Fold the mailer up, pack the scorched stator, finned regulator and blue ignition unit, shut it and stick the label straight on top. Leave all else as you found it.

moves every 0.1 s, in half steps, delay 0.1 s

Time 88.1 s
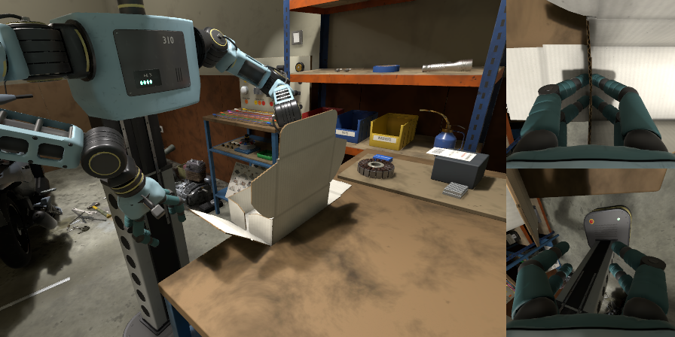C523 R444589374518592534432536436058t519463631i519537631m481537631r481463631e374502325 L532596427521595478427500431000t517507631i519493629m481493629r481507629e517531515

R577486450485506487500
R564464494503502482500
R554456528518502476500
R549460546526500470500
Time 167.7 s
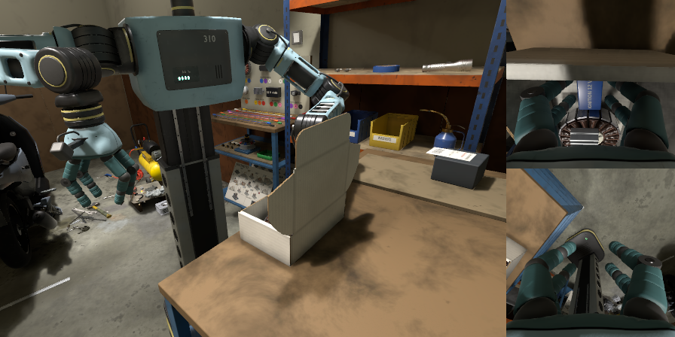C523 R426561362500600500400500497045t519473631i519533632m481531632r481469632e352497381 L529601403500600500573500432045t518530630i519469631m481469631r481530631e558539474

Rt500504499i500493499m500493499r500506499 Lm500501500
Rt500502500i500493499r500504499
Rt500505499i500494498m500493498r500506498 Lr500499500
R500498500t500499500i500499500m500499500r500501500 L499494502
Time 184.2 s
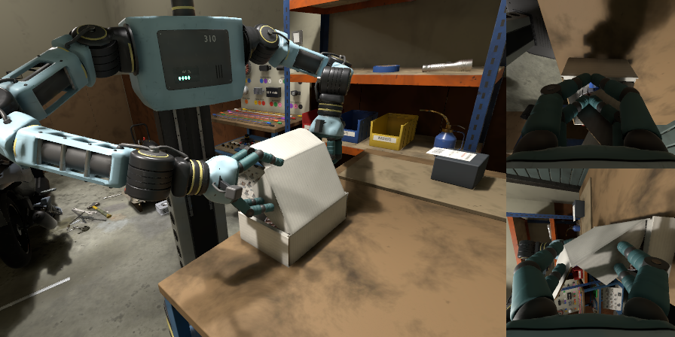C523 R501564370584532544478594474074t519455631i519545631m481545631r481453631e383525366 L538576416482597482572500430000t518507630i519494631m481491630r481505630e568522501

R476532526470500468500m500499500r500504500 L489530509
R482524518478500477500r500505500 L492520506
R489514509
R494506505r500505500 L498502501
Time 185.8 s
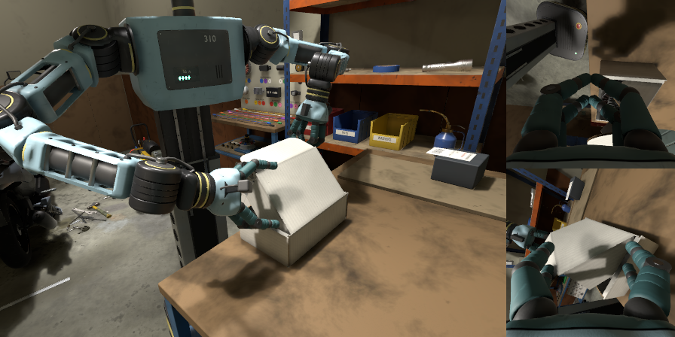C523 R501570368575540552498580441099t519442631i519557631m481558631r481433629e390526365 L528566432473596494568515429000t518507630i519494630m481491630r481504630e569512509

R535526466467484486500r500512503 L373460477534506477500e486580300
R539524474469486487500r500513503 L376472453511502464500e478536291
R538522484475488486500r500511503 L384486435486500463500e475490309
R534518498483490489500r500510502 L393496423474500469500e466462332
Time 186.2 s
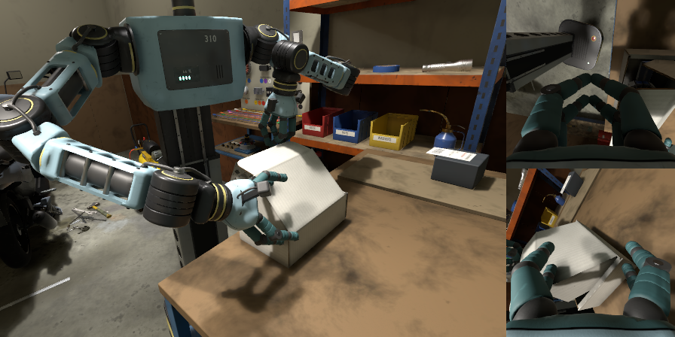C523 R508574362574544551510568427099t519442631i519557631m481558631r481439630e399528364 L508560428485598511569518430000t518507630i519494630m481491631r481504630e567525480

R528514512493494494500r500509502 L400502414477500479500e454448345
R523512521501496496500 L407506406486500485500e437458359
R519510527506498500500 L413512399494500492500
R514510523506500500500 L435520410497500495500
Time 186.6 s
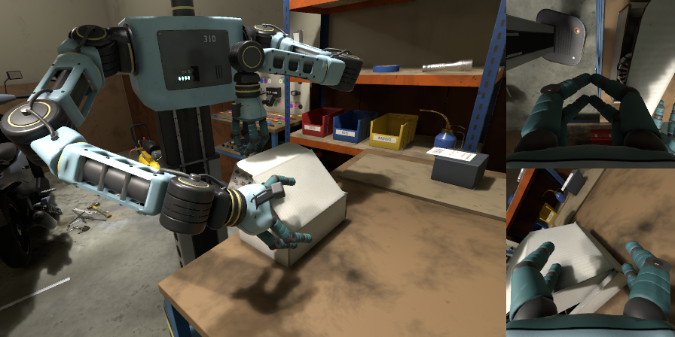C523 R512576363573543553516565426099t519442631i519557631m481558631r481446632e405531365 L491561413499600500570500429000t518507630i519494630m481491631r481505630e560519451

R508504517504500499500r500502501 L466528440499500498500
R503502511r500501500 L494536469493500494500
Rr500499500 L505542489486500490500
Rr500498500 L510546495478500483500i500503499
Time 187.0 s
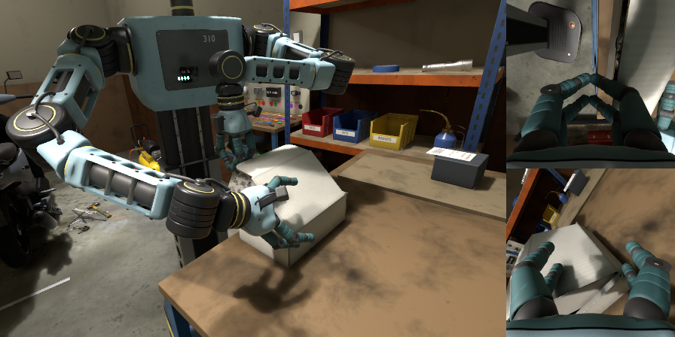C523 R514577364573541555516567428099t519442631i519557631m481558631r481448632e407532366 L485566402503600499570497429000t518505630i519493630m481491631r481505630e550518440

Rr500496500 L513548491473500478500
Rr500495499 L517546486472502475500t500488493i500523486m500522487r500479487
Rr500494499 L520538483471502473500t500476483i500539468m500537470r500464470
R502502509r500493499 L525528478471500473500t500471477i500545456m500544458r500458458
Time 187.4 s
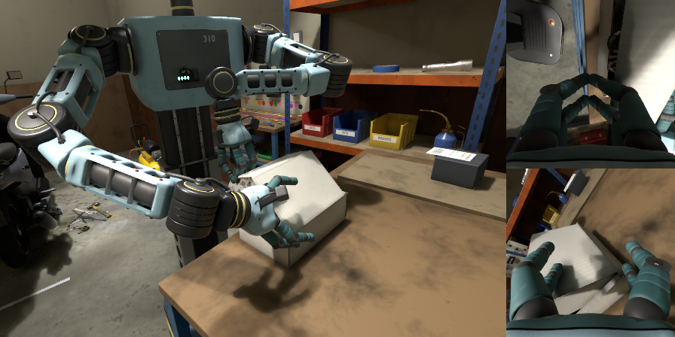C523 R514577364573541555516568428099t519442631i519557631m481558631r481447632e407532366 L487573401516597484568477430000t518503629i519493630m481493630r481503629e549520439

Rr500493499 L531518474474500476500
Rr500492498 L534506468478500481500i500545456
Rr500492498 L537498467484500485500t500472479
Rr500492498 L533494472i500546456
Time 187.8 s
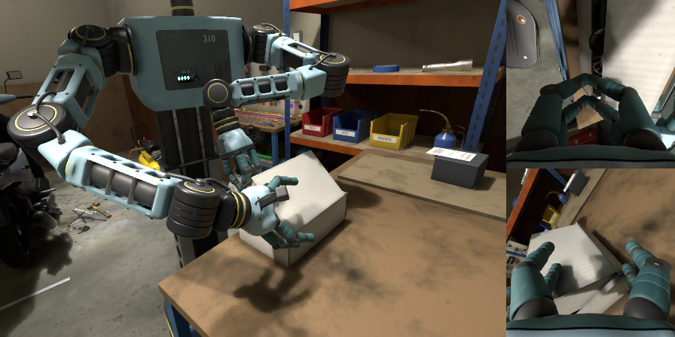C523 R514577364573541555516568428099t519442631i519557631m481558631r481445632e407532366 L492576396529591470563458435000t518501627i519493630m481493630r481501629e547519438

hold
Rr500493498
Rr500493498 Lt500471479i500546456m500544459r500459460
hold
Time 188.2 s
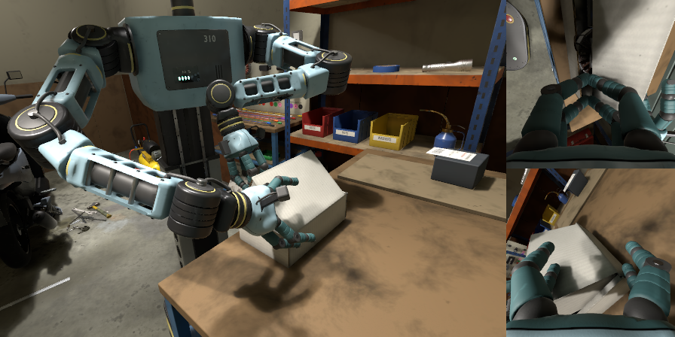C523 R514577364573541554516567428099t519442631i519557631m481558631r481443631e407532366 L495575393532589468562455436000t518502628i519493631m481493630r481501629e548518438

hold
R500500508494496498500r500494498 L502510501495498496500i500547455m500545458r500459459
R502502509489492495500 L500520500492496491500
R500504513485490494500 L500524500489496488500e483504487
R497504512483492493500 L500522500487498488500e484496485
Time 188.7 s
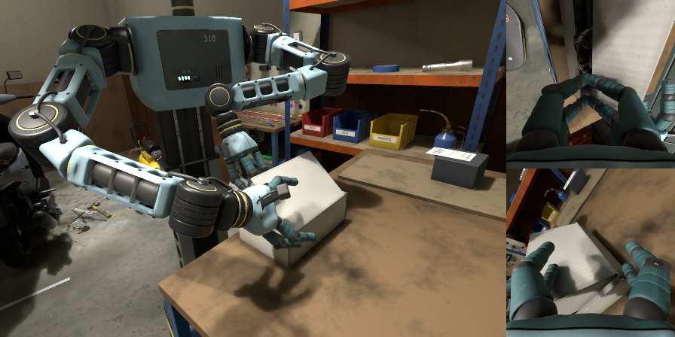C523 R514577365572542555519565426099t519442631i519557631m481558631r481441631e408532366 L495577392535587466561451438000t518502628i519493631m481492630r481501629e547518437

R495504511483494493500r500497499 L500520500487500488500e484488483
R494506513483494493500 L499518502487500488500e482488482
R494506515483494493500 L499516502490500491500i500547454e484486483
R494506513481494492500r500498500 L499512502493500494500e487488486
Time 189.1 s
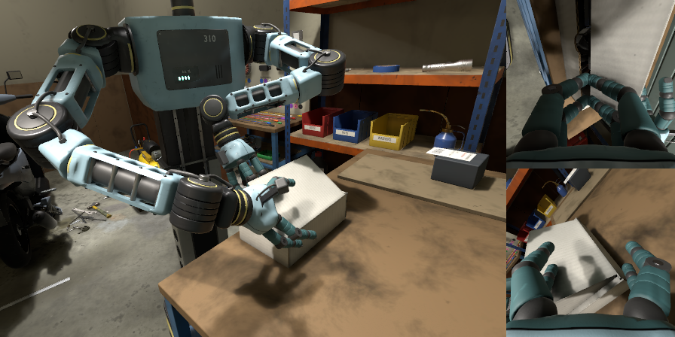C523 R514578366572544554523558422099t519442631i519557631m481558631r481440630e407532366 L495580392540582460558443442000t518502628i519493631m481492631r481501629e544517434

R494506513481494492500r500499500 L499510504497500497500e491486489
R494506513481496492500r500499500 L498508506e492488491
R495506511 Le495490494
Rr500500499
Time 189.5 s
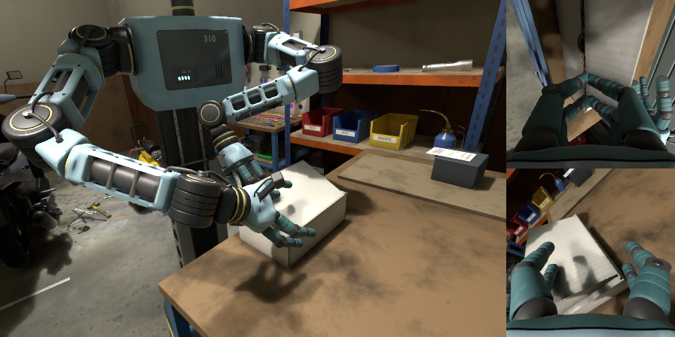C523 R513579367572546551528549417099t519442631i519557631m481558631r481440630e405532366 L495582392543580457556440443000t518501628i519493631m481492630r481501629e542515432

Rr500500499
R498502506498498499500r500501500
Rr500500501 L502500501
hold
Rr500501501
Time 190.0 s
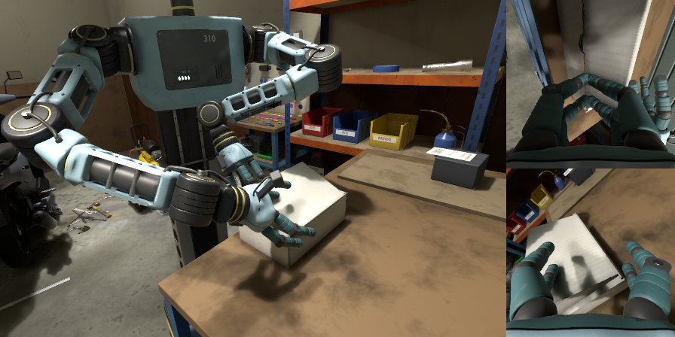C523 R513579367572547551529546416099t519442631i519557631m481558631r481441630e404532366 L494583393543580457556440443000t518501628i519493631m481492631r481501629e542515432

R496504505494498498500 L499492512t500474481i500544460m500542463r500463465e501486496
R495508509487498494500 L490476533505500506500t500488493i500528481m500527483r500479485e502472494
R495510511479496492500 L499460548514498515500t500507501i500502496m500503497r500504499e528462510
R492510514474496488500 L516448551529498527500t500513503i500492500m500493501r500514502e567458541
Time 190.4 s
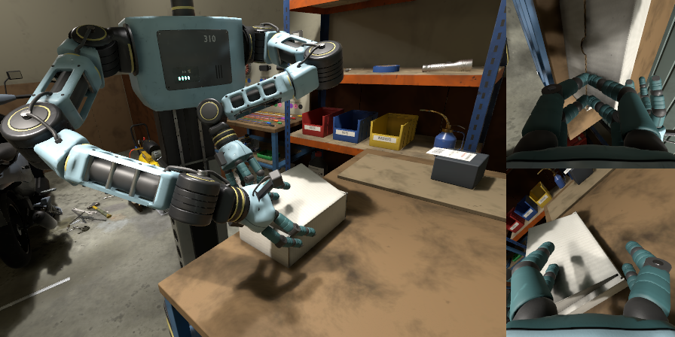C523 R513580367572548550530543415099t519442631i519557631m481558631r481441631e404532366 L494581395541581458557441443000t518503629i519493631m481492630r481502629e542513431

R494510515472496488500r500502501 L543452538541500539500
R494512515474496488500 L564464517547500547500e605480598
R495510511478496491500r500501500 L576482495548500550500e588496599
R495506509487498494500 L583500481548500550500i500498500e563504583
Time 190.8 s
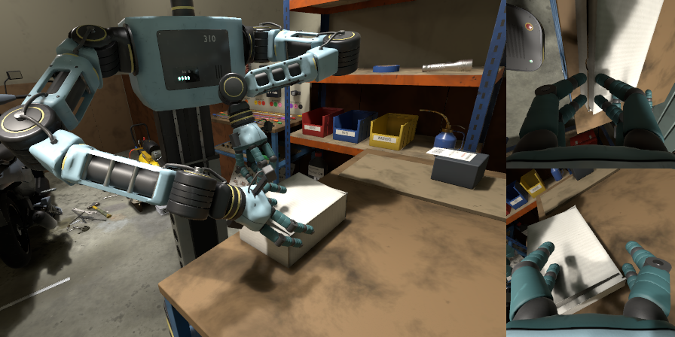C523 R512582369574550544535528410099t519442631i519557631m481558631r481443632e401532366 L500574401522595479567469433012t518514631i519486631m481486631r481514631e555507440

R496490499m500499501 L569522477540500541500m500499500
R492466483 L541548483524500526500
R484444468 L516560494
R468436461r500499500 L502554501
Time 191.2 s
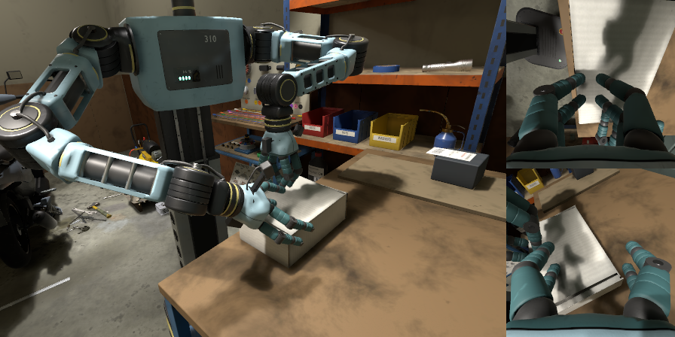C523 R511579367575551543535524410099t519442631i519557631m481558631r481443631e399532366 L511579398501600500571500429014t518515631i519485631m481485631r481515631e563508451

R453438461 L499536504
R442446462
R451458469
R470476483 Lt501501500
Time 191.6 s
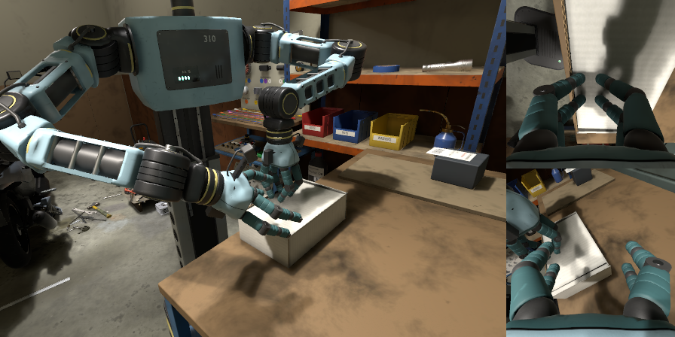C523 R503569361575550542535523409099t519442631i519557631m481557632r481442631e393527364 L511584398501600500571499429013t518514631i519485631m481485631r481514631e562512452

hold
R498498499
Lt500502501
Lr500502501
hold
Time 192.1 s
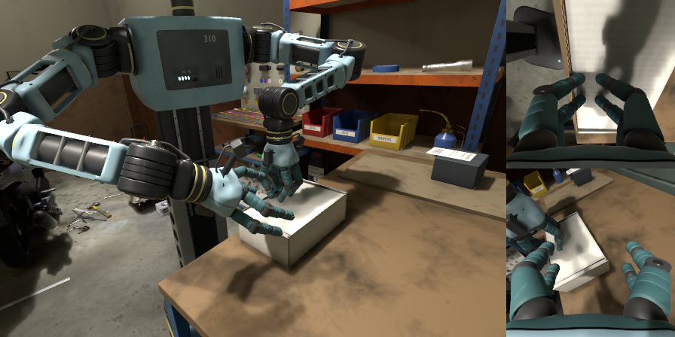C523 R501567359575550543536524410099t519442631i519557631m481557632r481442631e390525364 L511584398501600500571499429013t519514631i519485631m481485631r481514631e562512452

hold
hold
R501498502 Lt500502501
Lt500503501
Lr500502502
R501500502
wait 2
R474498503 L499478502t500509501i500494500m500494500r500509501
R449494504 L499446504t500512501i500492500m500492500r500513501
R427492506 L497412503t500509500r500511500
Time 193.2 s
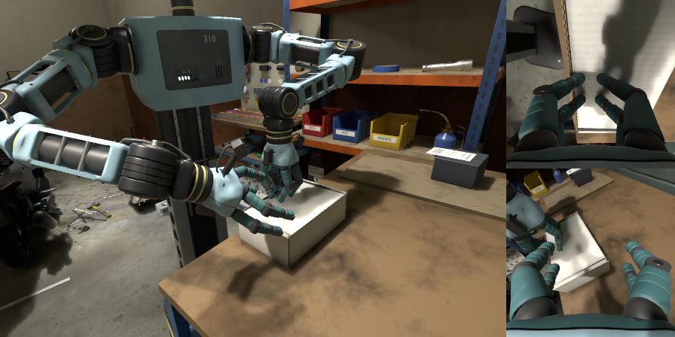C523 R500567359575550543536524410099t519442631i519557631m481557632r481442631e389525364 L511584398501600500571499429018t519517631i519484631m481484631r481516632e562511452

R421490508 L494394507500500500500t500502499r500503499
R418490509501504502500e432472518 L494388507t500498499
R421492508503512509500e430462519 L496394507
R422492508508530521500 L498424506
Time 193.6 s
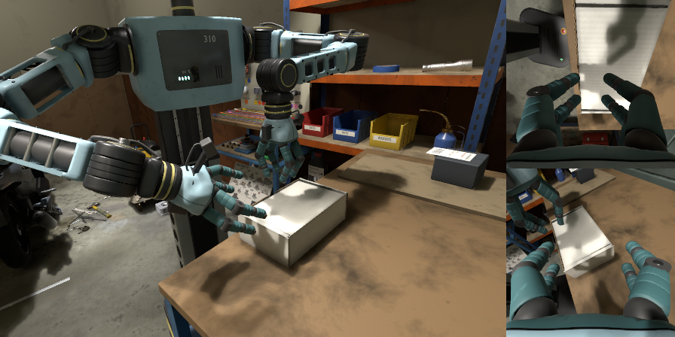C523 R488566360576550542535523409099t519442631i519557631m481557632r481442631e377522367 L510568398500600500571499429032t519525631i519477631m481477631r481525631e564505452

R422490508513548533500 L499460504r500499500
R422490510517560541500
R424488511519564543500
R424488511518564545500
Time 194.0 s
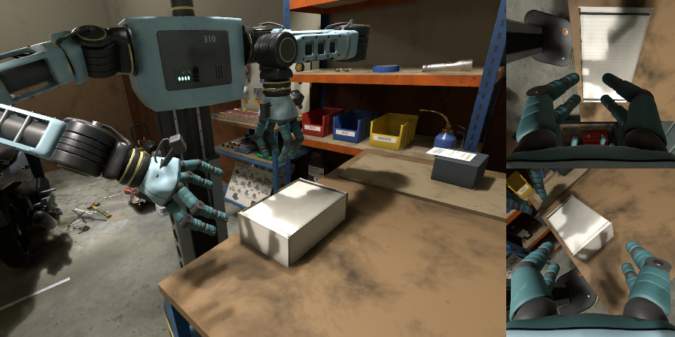C523 R474565360575561527508533406099t519442631i519557631m481557632r481442631e364512372 L510558399500600500571500429031t519524631i519477631m481477631r481524631e564501453

R426490510518564545500
R424490509518566545500
R427490508518566545500
R428490497518566545500
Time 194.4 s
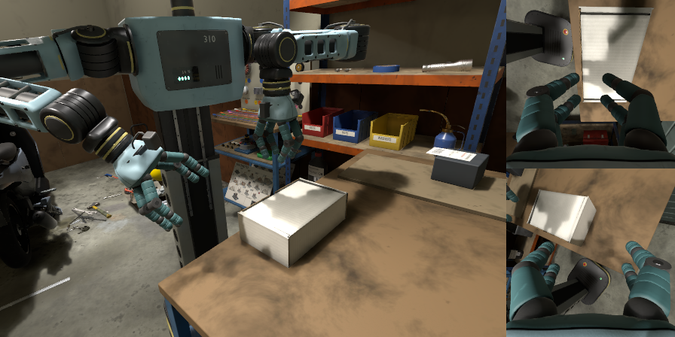C523 R462564361565575510469539413099t519442631i519557631m481557632r481442631e355503378 L510558399500600500571500429031t519524631i519477631m481477631r481523631e564501452

R432490490520566545500
R434490485519566547500
R433492487519566547500
R431492492517566547500
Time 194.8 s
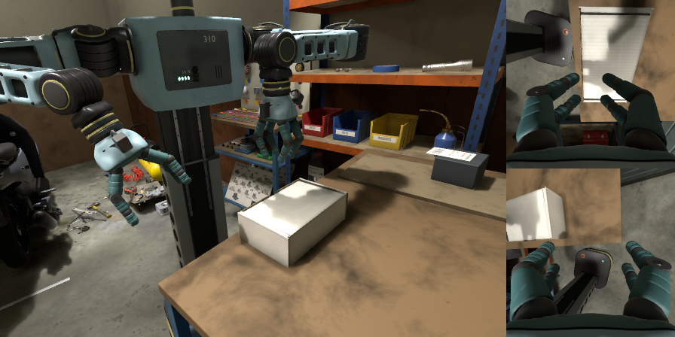C523 R448562360542591497426532441099t519442631i519557631m481557632r481442631e352500381 L510558399500600500571500429031t519524631i519477631m481477631r481523631e564501452

R428492504517566547500
R421490521517566547500
R421490533518562545500
R441494531513544533500
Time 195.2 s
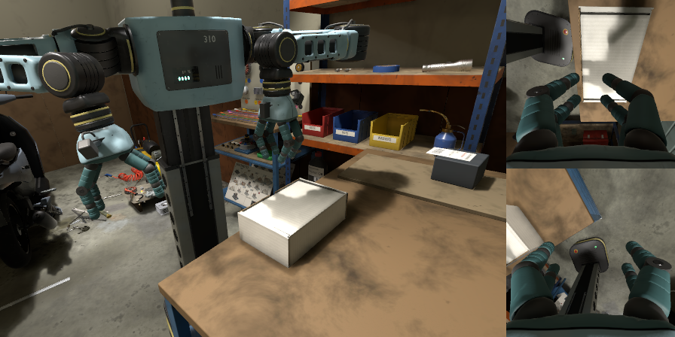C523 R437562359519598495405516473099t519442631i519557631m481557632r481442631e353500380 L510558399500600500571500429031t519524631i519477631m481477631r481523631e564501452

hold
R490498507504508507500
hold
hold
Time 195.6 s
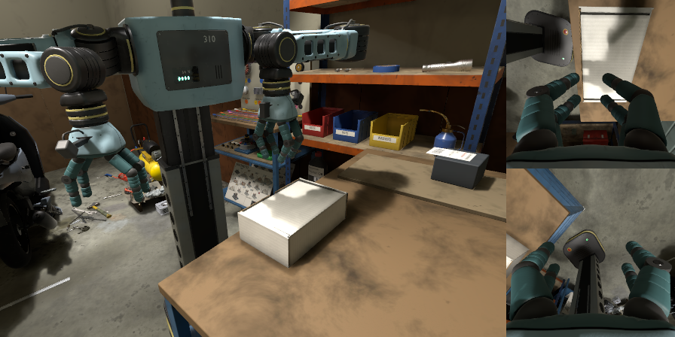C523 R427561363501600499400501497099t519442631i519557631m481557632r481442631e353500380 L510558399500600500571500429031t519524631i519477631m481477631r481523631e564501452

hold
R501500504
hold
L503500503
hold
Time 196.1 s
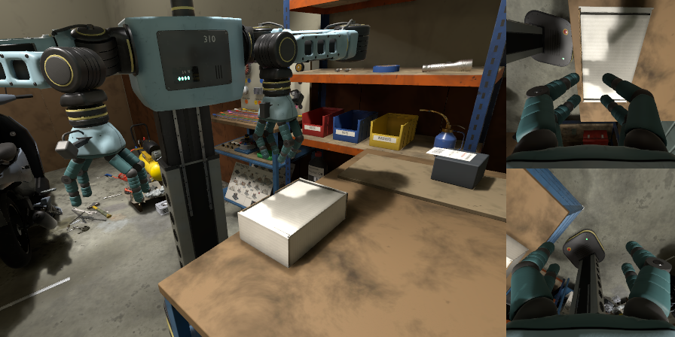C523 R427561363500600500400500497099t519442631i519557631m481557632r481442631e353500380 L510558399500600500571500429031t519524631i519477631m481477631r481523631e564501452

hold
L501500504
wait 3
L499498502499500502500
L498498506499506504500
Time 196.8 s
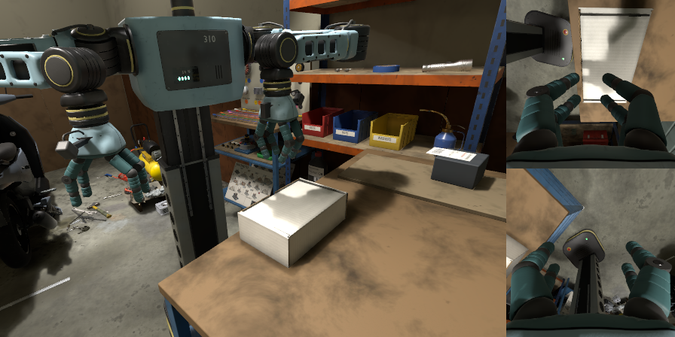C523 R427561363500600500400500497099t519442631i519557631m481557632r481442631e353500380 L510558399500600500571500429031t519524631i519477631m481477631r481523631e564501453

L497496510499516510500e506520514
L499492516497528518500e513542533
L506488523493538523500e516562551
L521486529488546526500e518576572
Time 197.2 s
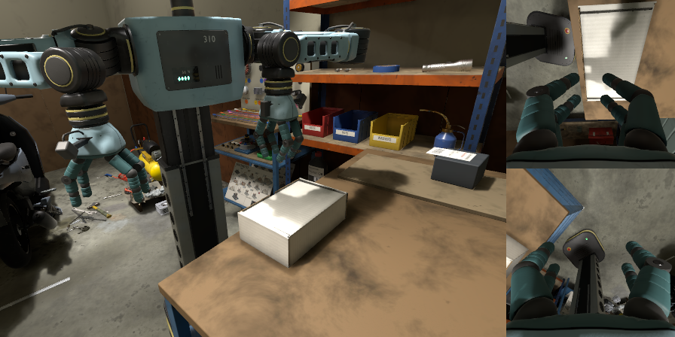C523 R427561363500600500400500497099t519442631i519557631m481557632r481442631e353500380 L510558400495600500565503424031t519524631i519477631m481477631r481523631e566504455

L539488538484554525500e517578591
L561492547481558522500e514576608
L582496562478562512500e508566623
L599500575479564502500e503552632
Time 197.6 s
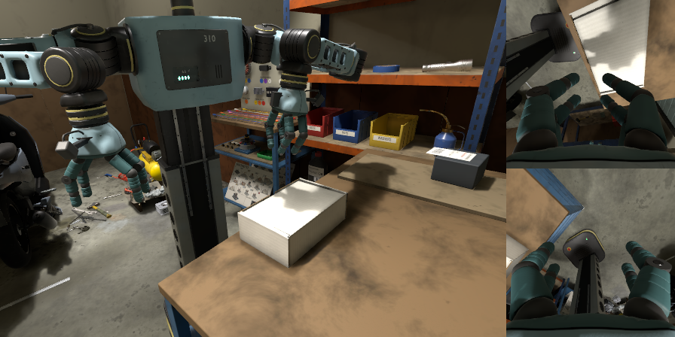C523 R427561363500600500400500497099t519442631i519557631m481557632r481442631e353500380 L514555405480598495539504408031t519524631i519477631m481477631r481523631e569516469

L609502589480564490500e496532634
L613502598485566481500e493510631
R499498502 L607500603491566474500e490492620
L595496601498566470500e490474603
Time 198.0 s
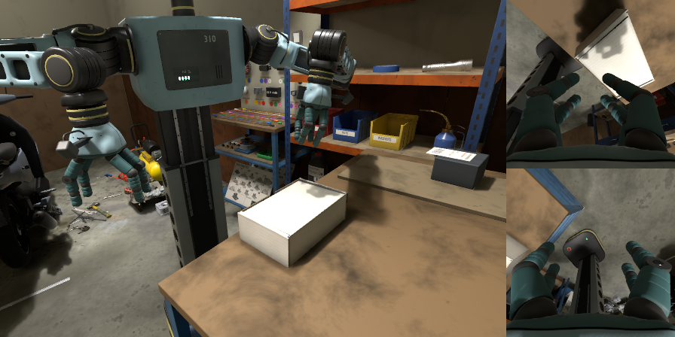C523 R428561363500600500400500497099t519442631i519557631m481557632r481442631e353500380 L532555418479597491503491400031t519524631i519477631m481477631r481523631e569523492

L580492590505562470500e491468581
L563488577508554471500e493468560
L545488559509544476500e494472540
L530490540507532483500e497480524
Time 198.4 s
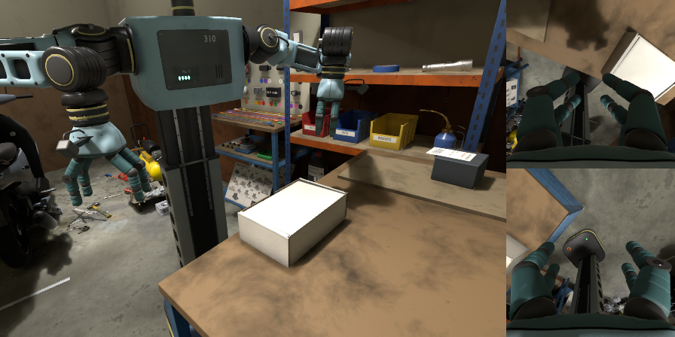C523 R428561363500600500400500497099t519442631i519557631m481557632r481442631e353500380 L547554434493600496466494406031t519524631i519477631m481477631r481523631e567518509

L516494523505518491500
hold
hold
hold
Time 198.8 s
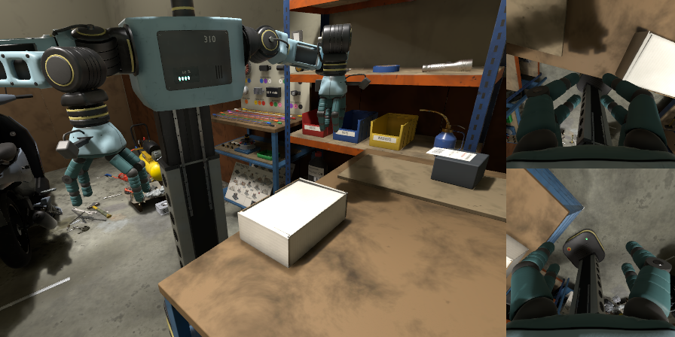C523 R428561363500600500400500497099t519442631i519557631m481557632r481442631e353500380 L551553439500600500452499412031t519524631i519477631m481477631r481523631e567514512

L501500504t500499500i500501500m500501500r500499500
L519504512t500498500i500505499m500505499r500496499e500458521
L538508520t500494498i500510497m500510497r500490497e498432537
L553510524t500499500i500499500m500499500r500499500e491456537
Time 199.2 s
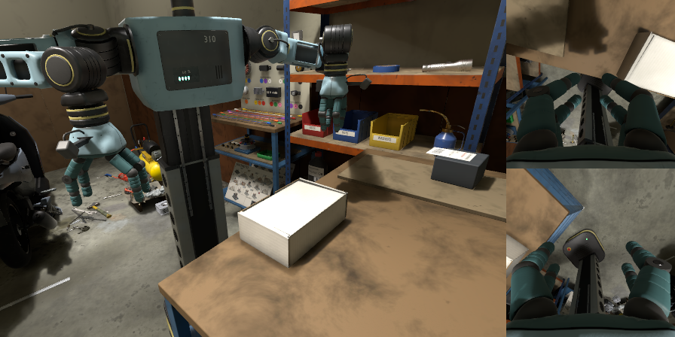C523 R428561363500600500400500497099t519442631i519557631m481557632r481442631e353500380 L553554440500600500453500412027t519522631i519479631m481479631r481521631e567513513

L567514528i500497501m500497501r500502501
L582518534
L594522540486488498500
L599524546470470495500i500499500m500499500e417614555
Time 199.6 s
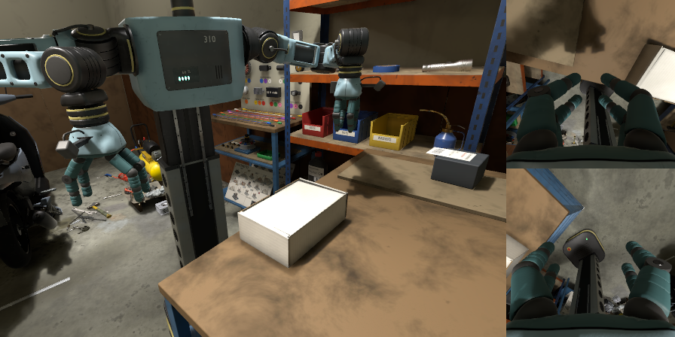C523 R428561363500600500400500497099t519442631i519557631m481557632r481442631e353500380 L565556444499600499452499412027t519521631i519479631m481479631r481521631e564512519

L599524552456454493500e395614559
L600524557450444492500
L601524555448442491500
L600526550447442491500
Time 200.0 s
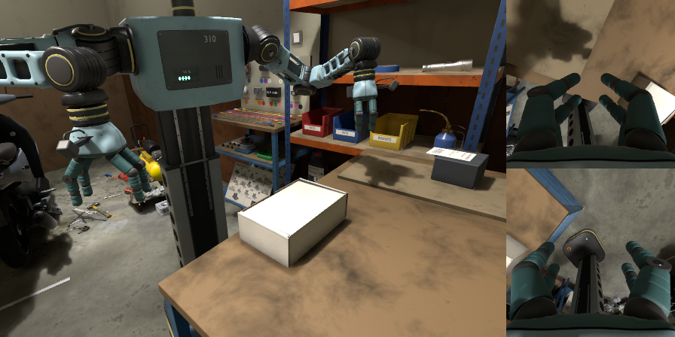C523 R428561363500600500400500497099t519442631i519557631m481557632r481442631e353500380 L582560451504597474475476406028t519522631i519478631m481478631r481521631e549531528

L599526548447442491500
L597528547447442491500
L597526547447442491500
L595526545447444491500
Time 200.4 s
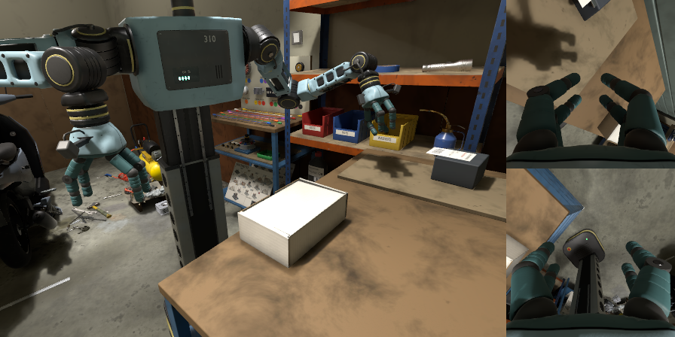C523 R428561363500600500400500497099t519442631i519557631m481557632r481442631e353500380 L600564459521584450504448415028t519522631i519478631m481478631r481521631e533543530

L596526543444444492500
L596528541444444492500
L594536534446446492500
L592546527452448492500
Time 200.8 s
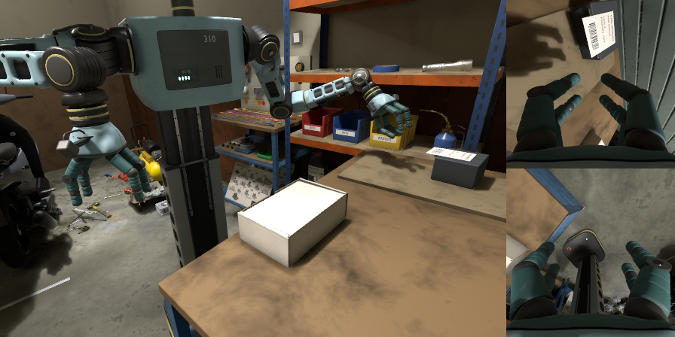C523 R428561363500600500400500497099t519442631i519557631m481557632r481442631e353500380 L617568467543564436526424440028t519522631i519478631m481478631r481522631e524552525

L578562511464462494500
L559578492
L534570483
L515544484496496499500
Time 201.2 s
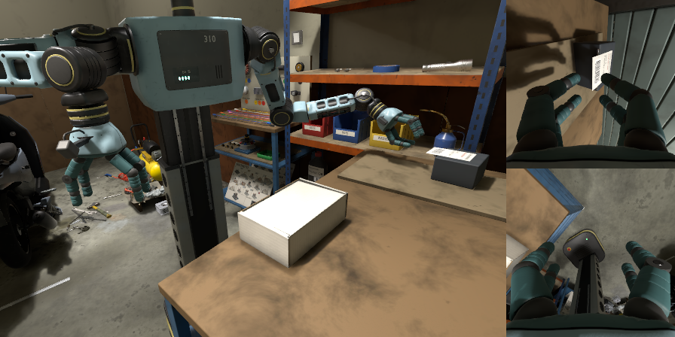C523 R428561363500600500400500497099t519442631i519557631m481557632r481442631e353500380 L630579469557551435533414462028t519522631i519478631m481478631r481522631e523557516

hold
hold
hold
hold
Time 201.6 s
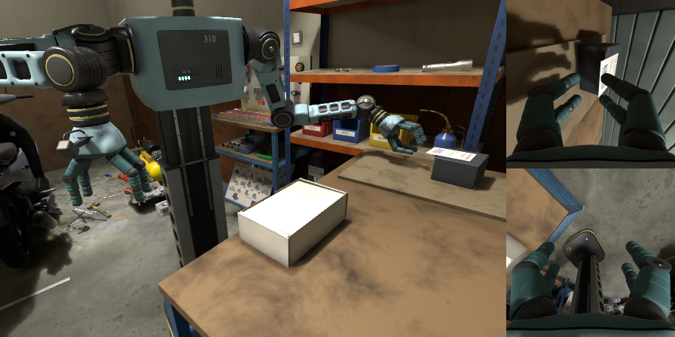C523 R428561363500600500400500497099t519442631i519557631m481557632r481442631e353500380 L631582467558550436533413463028t519522631i519478631m481478631r481522631e524558513

hold
hold
L498498499
hold
L498498499
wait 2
L513502479
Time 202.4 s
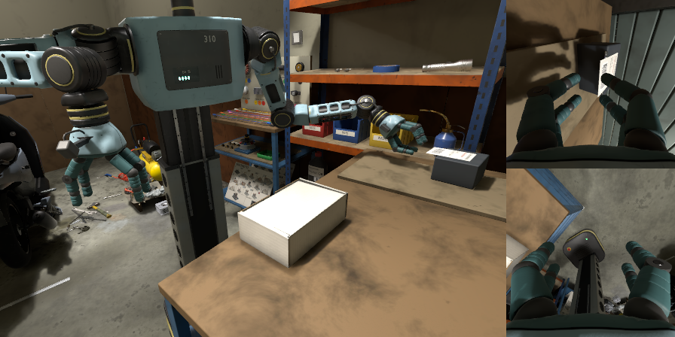C523 R428561363500600500400500497099t519442631i519557631m481557632r481442631e353500380 L631582467558550436533413463028t519522631i519478631m481478631r481522631e524558513

L525504457
L538504442
L541502445
L532500463
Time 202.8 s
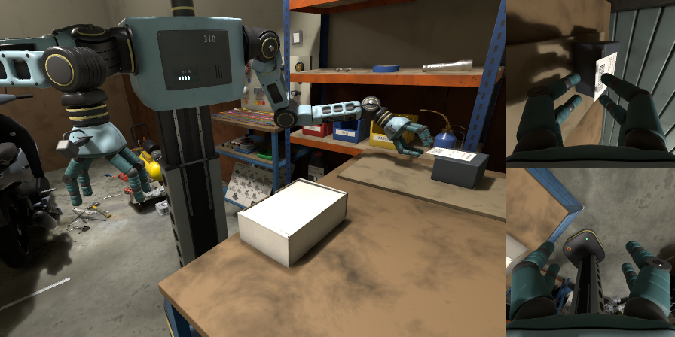C523 R428561363500600500400500497099t519442631i519557631m481557632r481442631e353500380 L635583461558550435533413463028t519522631i519478631m481478631r481522631e528558510

hold
hold
hold
hold
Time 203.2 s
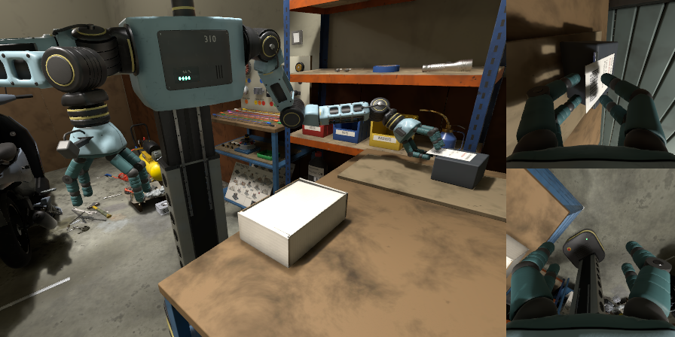C523 R428561363500600500400500497099t519442631i519557631m481557632r481442631e353500380 L639583456558550436533413463028t519522631i519478631m481478631r481522631e532557508

hold
Rt500512500i500489500m500489500r500511500 Lt500495500i500505500m500505500r500495500
hold
Rt500511500i500489500m500490500r500511500 Lt500495500i500505500m500505500r500495500
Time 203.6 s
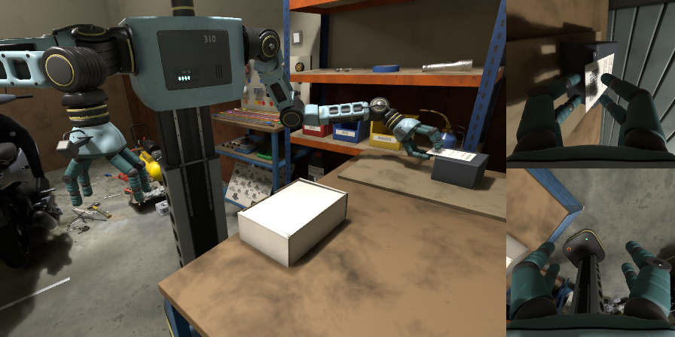C523 R428561363500600500400500497095t519445631i519555632m481556632r481444631e353500380 L639583456558550436533413463026t519521631i519479631m481479631r481521631e532557508

Rt500511500i500490500m500490500r500511500 Lt500495500i500505500m500505500r500495500
Rt500511500i500489500m500490500r500511500 Lt500495500i500505500m500505500r500495500
Rt500511500i500489500m500490500r500511500 Lt500495500i500505500m500505500r500495500
Rt500511500i500489500m500490500r500511500 Lt500495500i500505500m500505500r500495500
